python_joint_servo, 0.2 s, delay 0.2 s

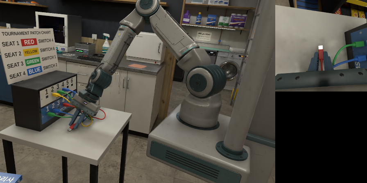R joints 17 48 38 123 -146 4 -136, 511 206 22, 25 45 -86, 90 21 37, 13. Torso joints 544. Base. Camera -46 743 453, 43 -84 -33, -87 -48 10
arm.servo_j([0.294, 0.843, 0.663, 2.151, -2.549, 0.079, -2.375])
arm.gripper.move(0.013)
torso.move(0.544)
base.move(0.000, 0.000, 0.000)

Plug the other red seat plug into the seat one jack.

arm.servo_j([0.287, 0.766, 0.662, 2.185, -2.496, 0.055, -2.329])
arm.gripper.move(0.000)
